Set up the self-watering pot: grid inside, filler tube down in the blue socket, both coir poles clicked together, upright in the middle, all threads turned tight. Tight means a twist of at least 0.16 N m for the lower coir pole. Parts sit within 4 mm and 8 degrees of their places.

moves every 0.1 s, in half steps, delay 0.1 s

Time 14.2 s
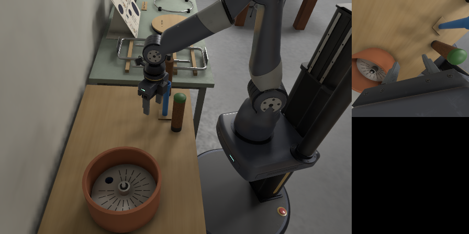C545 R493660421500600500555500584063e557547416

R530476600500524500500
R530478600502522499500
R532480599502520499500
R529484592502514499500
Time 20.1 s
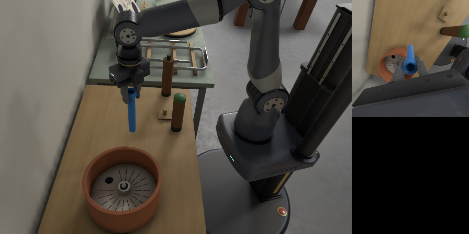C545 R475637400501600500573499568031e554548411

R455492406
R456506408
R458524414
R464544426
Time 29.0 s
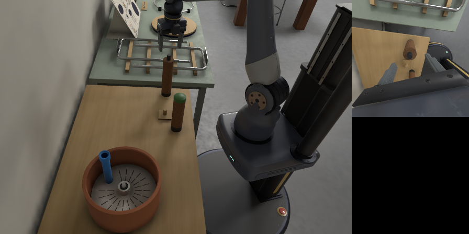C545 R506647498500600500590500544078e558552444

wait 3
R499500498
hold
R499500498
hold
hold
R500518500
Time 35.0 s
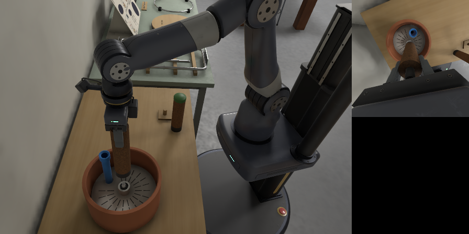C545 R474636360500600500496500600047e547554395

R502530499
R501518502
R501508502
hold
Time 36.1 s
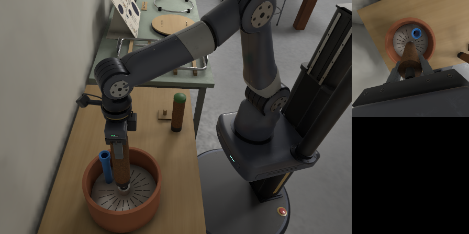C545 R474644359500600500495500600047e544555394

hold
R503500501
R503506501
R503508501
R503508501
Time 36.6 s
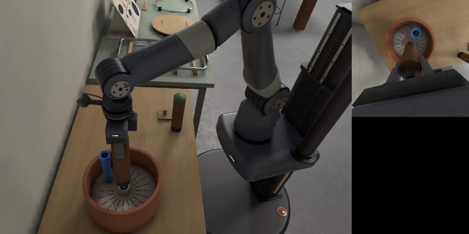C545 R474644359500600500495500600047e544555394

R503508501
R502510499
R500510500
R501508502
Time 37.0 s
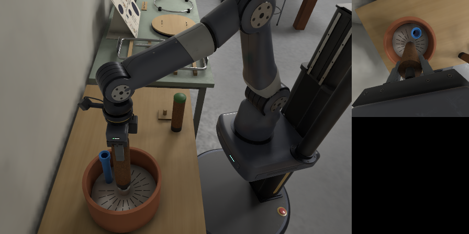C545 R474647359500600500495500600047e544556394

R502508504
R503510501
R503510501
R501510502
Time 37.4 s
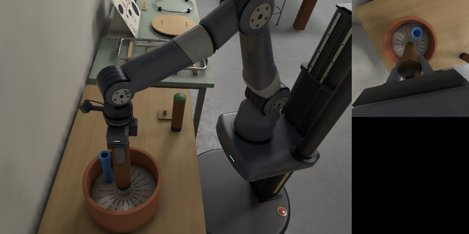C545 R474649358500600500495500600047e543556393

R501508502
R501498502500500500500
R503496503498500501500
hold
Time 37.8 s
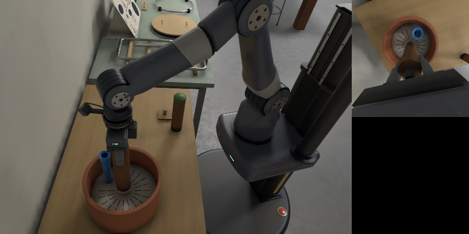C545 R474650358500600500495500600047e542557393

hold
hold
hold
hold
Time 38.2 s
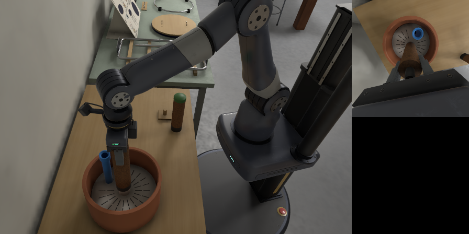C545 R474650358500600500495500600047e542557393

hold
R504496505498546501500
R504496505497594499500
R504496505497610499500
R504496505496612500500
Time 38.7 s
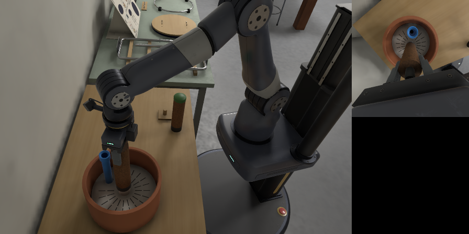C545 R474650358500600500528500596047e542557393

R504496505496614500500
R505496507496614500500
R505496507496614500500
R505496507496612500500
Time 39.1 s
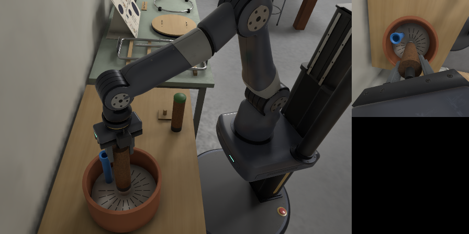C545 R474650358500600501590500544047e542557392

R504496505496614500500
R505496507496614500500
R505496507496612502500
R505496507496612502500
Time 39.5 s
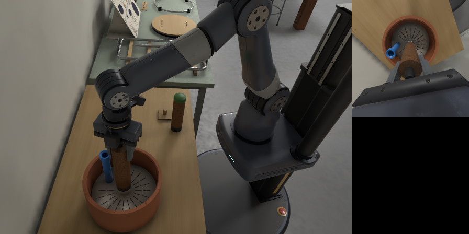C545 R473650358500600500593500462047e542557393

R505496507497614499500
R507496506497614499500
R509496505497612499500
R507496506497614499500
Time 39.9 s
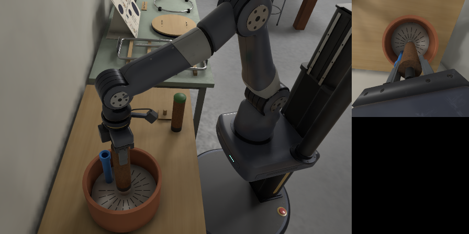C545 R473650358500600500534500406047e542557393

R506496504496612500500
R506496504496610500500
R506494504496614500500
R506494504496614500500
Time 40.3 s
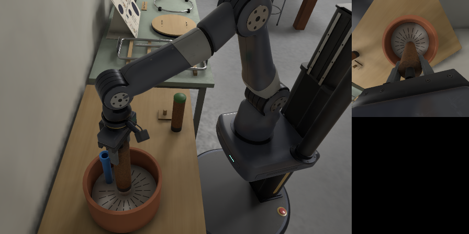C545 R473651358500600501453501412047e542557393

R506494504496612502500
R506494504496612502500
R505494502494614502500
R503494503494604502500
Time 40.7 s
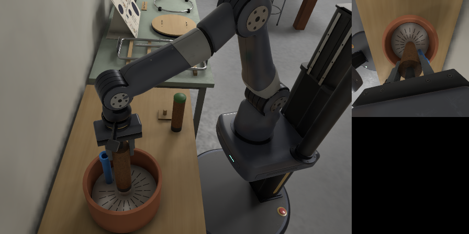C545 R474651358501600501403501476047e542557392

R503494503496566502500
hold
hold
hold
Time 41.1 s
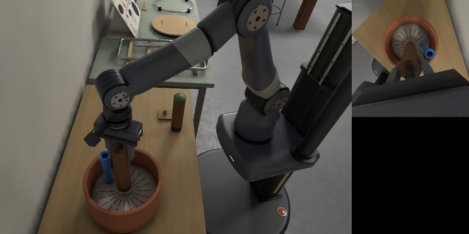C545 R474651358501600500403501526047e542557393

R501498502500500500500
hold
hold
hold
R502496504498500501510
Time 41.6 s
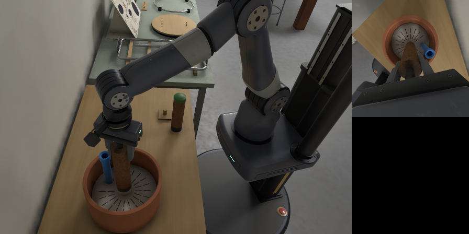C545 R474651358501600500403501526047e542557392

R503494503499492503509
R503494503499454503500
R501498502501412502500
R501500502501394502500
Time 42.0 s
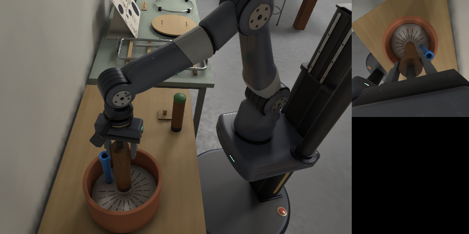C545 R474650358500600500400500502056e543557393

R501500502501388502500
R503498501501388502500
R501498502503390501500
R501498502503388501500
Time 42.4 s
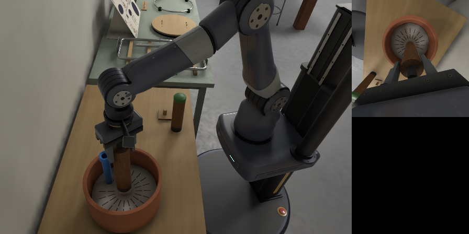C545 R474650358499600499431499428056e543556393

R501500502502388499500
R503498501500388500500
R501498502501388502500
R501498502501390502500
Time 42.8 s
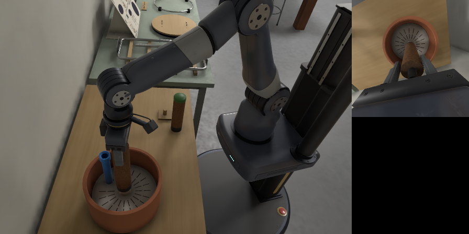C545 R474650358500600499507499400056e543557393

R501500502503388501500
R501498502503388501500
R503498501501390502500
R502498499501390502500
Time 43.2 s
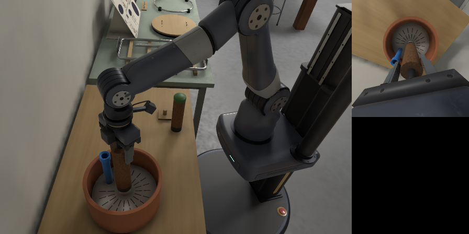C545 R474650358500600500579500439056e543557393

R501498502501390502500
R501500502501388502500
R501500502501388502500
R501498502503390501500
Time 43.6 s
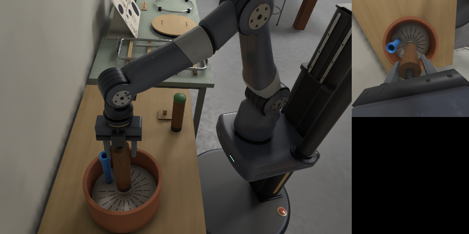C545 R474650358500600499598501517056e543556393

R501498502503390501500
R501498502501388502500
R501498502501388502500
R501498502501388502500
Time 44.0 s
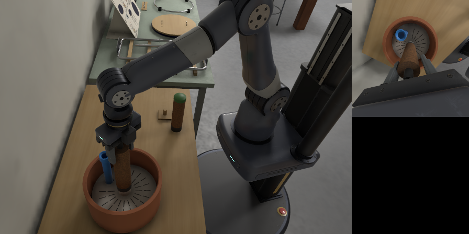C545 R474650358500600499553501585056e543557393

R503500501501398502460
R501500502501436502460
R502498504500478500460
R502498506500496500490
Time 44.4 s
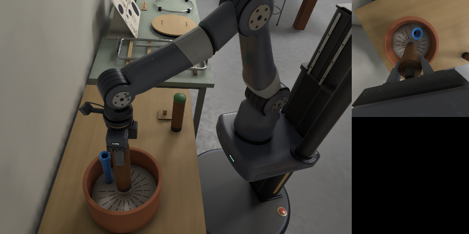C545 R474650358499600499496501600047e543557393

R502498506500508500490
R502498506499548498490
R502498506497590499500
R501498508497608499500
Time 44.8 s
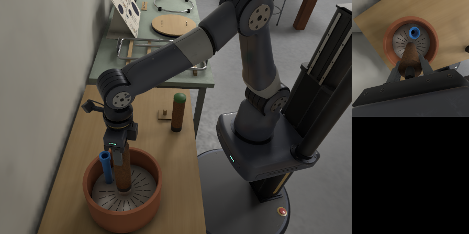C545 R474650358499600500518500598047e543557393

R501498508497614499500
R503498507495614498500
R503498507495614498500
R503498507496616500500
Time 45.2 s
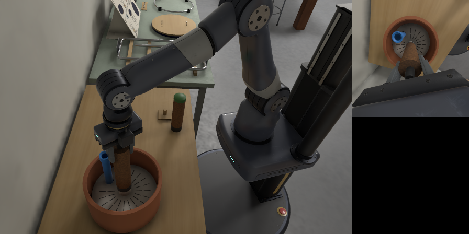C545 R474650358500600500585500553047e543557392

R503498507496614500500
R503498507496612500500
R504498509497616499500
R504498509497616499500
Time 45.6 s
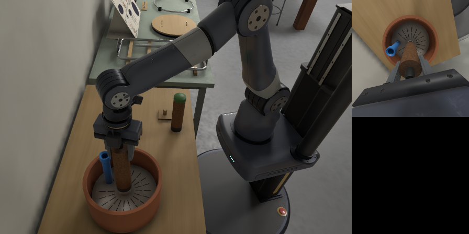C545 R474650357500600500596500472047e542557393

R504498509497614499500
R504498509497612499500
R506498508497614499500
R506498508497614499500
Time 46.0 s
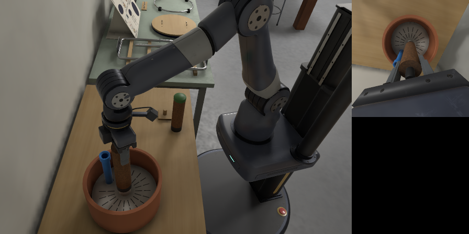C545 R473650358499600500543500410047e542557393

R505498507497614497500
R505498507495614498500
R505496507495612498500
R505496507495614498500
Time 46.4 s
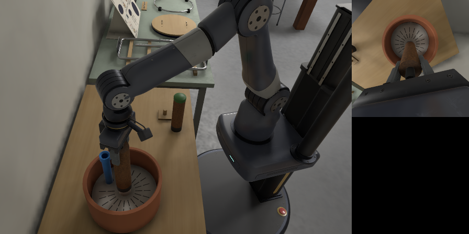C545 R473650358499600501462501407047e542557392

R505496507494614501500
R504496505494614501500
R504496505494612501500
R504496505494614501500
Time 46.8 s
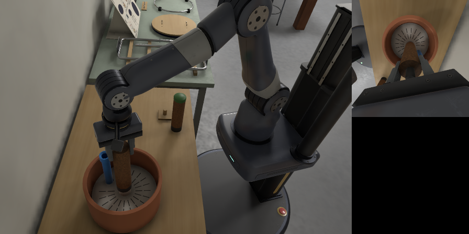C545 R474650358500600501406501466047e542557392

R504496505496608502500
R502496506496568502500
hold
hold
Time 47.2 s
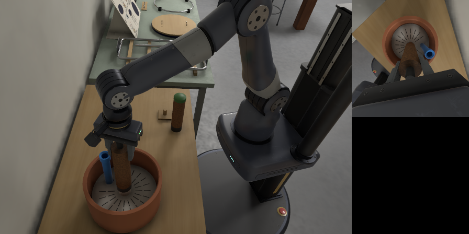C545 R474650358500600500403500525047e542557393

hold
R501498502500500500500
hold
hold
hold
R501498502500500500500
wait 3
R502498504498502501510
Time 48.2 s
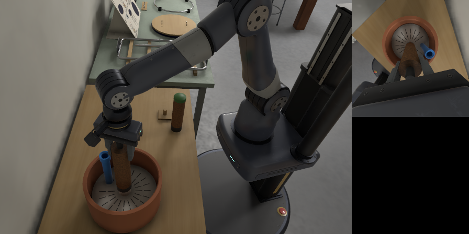C545 R474650358500600500403500525047e542557393

R502496506499494503509
R503496503499454503500
R503498501501412502500
R501500502503394501500
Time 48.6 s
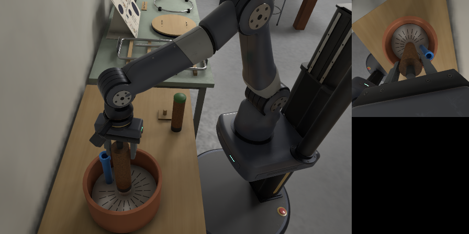C545 R474650358499600499400499502056e543556393

R501500502503390501500
R503498501500390500500
R503498501500390500500
R501498502501390502500
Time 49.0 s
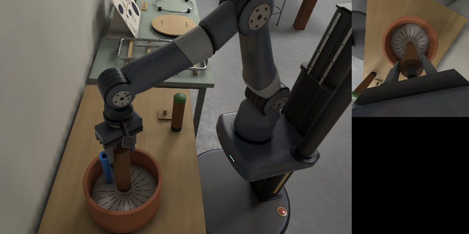C545 R474650358500600499431499428056e543557393

R501498502503390501500
R501498502503390501500
R501500502501388502500
R501500502501390502500
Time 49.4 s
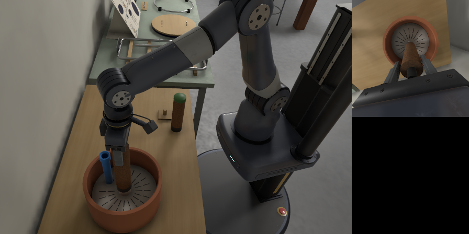C545 R474650358500600500506500400056e543557393

R501498502501388502500
R501498502501390502500
R501498502501390502500
R501498502503390501500
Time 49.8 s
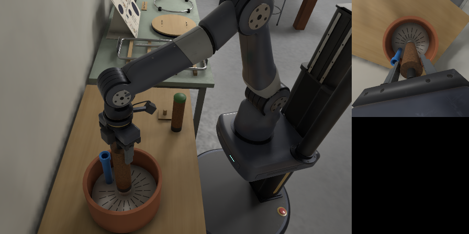C545 R474650358500600499578500438056e543557393

R501498502503388501500
R503500501501388502500
R503500501501390502500
R501498502501390502500
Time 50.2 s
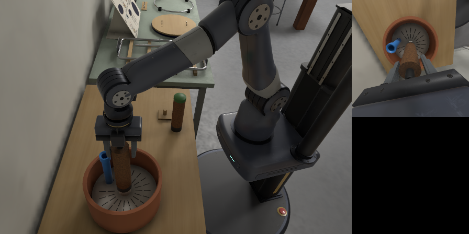C545 R474650358500600499599500516056e543557393

R501498502501388502500
R501498502501388502500
R501498502501392502500
R501498502503390501500
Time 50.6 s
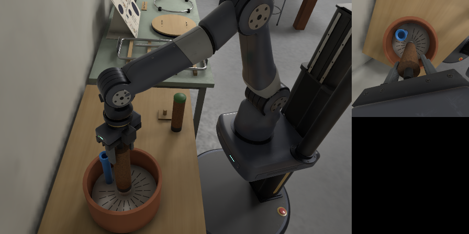C545 R474650358500600499554501584056e543557393

R501500502501398502460
R500500500501434502460
R501498502501476502460
R502498506500496500490
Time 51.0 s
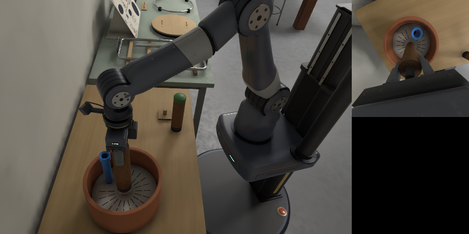C545 R474650358500600500497500600048e543557393

R502498506500508500490
R502498506498546501490
R502498506497588499500
R502498506497610499500
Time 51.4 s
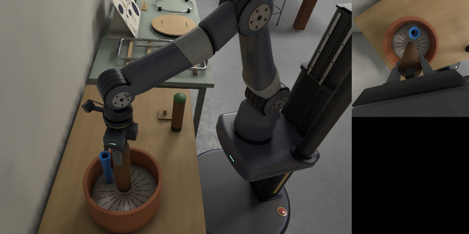C545 R474650358499600500519500598047e543557393

R503498507497614499500
R503498507496616500500
R503498507496614500500
R503498507496614500500
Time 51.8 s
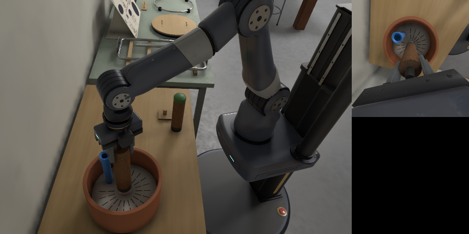C545 R474650358499600501585500552047e543557392

R503498507496614500500
R503498507496614500500
R503498507496614500500
R503498507496616502500
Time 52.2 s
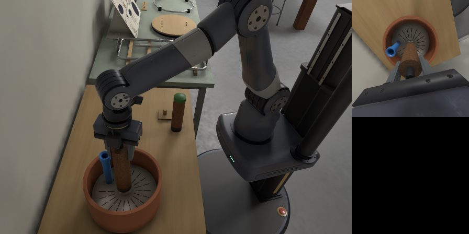C545 R474650358500600500596500472047e542557392

R503498507496616502500
R503498507497612499500
R505498507497614499500
R505496507497616499500
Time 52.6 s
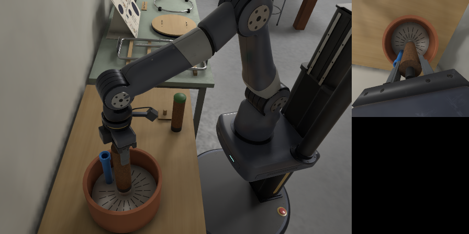C545 R473650358499600500543500410047e542557393

R505496507496616500500
R505496507496612500500
R505496507496612500500
R505496507496614500500
